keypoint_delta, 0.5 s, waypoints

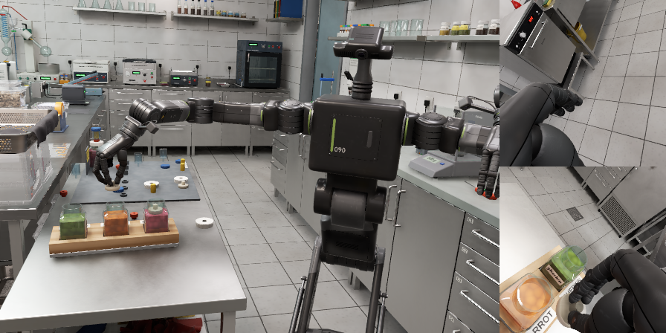R -385 401 1246, -3 100 -2, -81 -4 -58, 10, tips 15 32 125, 24 53 126, 6 61 125, -10 42 60, -22 41 54. L 559 282 976, 0 100 0, 55 0 83, 96, tips 15 12 123, 21 -106 124, 4 -106 125, -13 -107 122, -28 -104 102. Base. Camera 585, 1 26 96, 100 -5 0

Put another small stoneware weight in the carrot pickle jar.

R499499506491501493508501505t502504499i499495498m500500500r500500500l501500500 L499497506500501500500500499 B516514520
